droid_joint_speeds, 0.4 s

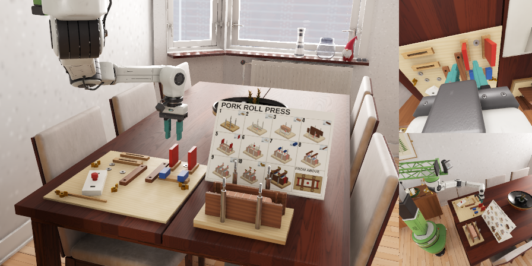R joints -55 65 88 69 -66 -83 -32, 861 139 135, 0 0 -100, 28 -96 0, 34. Torso joints 519. Base. Camera -343 -820 694, 77 54 -33, 58 -82 2

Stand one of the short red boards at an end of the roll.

[0.01, -0.02, 0.01, -0.03, 0.02, 0.02, 0.01, 0.63, 0.000, 0.000, 0.000, 0.000]
